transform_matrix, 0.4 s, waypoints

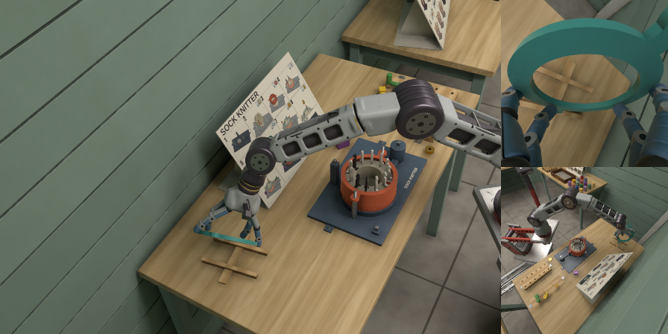R 1142 23 135, 47 24 -85, 88 -4 47, 126, tips 18 -84 141, 18 88 139, -18 50 151, -18 -49 151. Camera 1029 940 1335, 2 -69 -72, -99 8 -10
matrix: -0.081 0.880 0.469 1.142 0.970 -0.037 0.239 0.023 0.228 0.474 -0.850 0.135; gripper: 0.126; thumb: 0.018 -0.084 0.141; index: 0.018 0.088 0.139; middle: -0.018 0.050 0.151; ring: -0.018 -0.049 0.151

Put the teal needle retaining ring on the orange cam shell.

matrix: 0.387 0.798 0.462 1.115 0.796 -0.542 0.269 0.031 0.465 0.264 -0.845 0.134; thumb: 0.018 -0.070 0.147; index: 0.018 0.066 0.148; middle: -0.018 0.063 0.149; ring: -0.018 -0.063 0.149
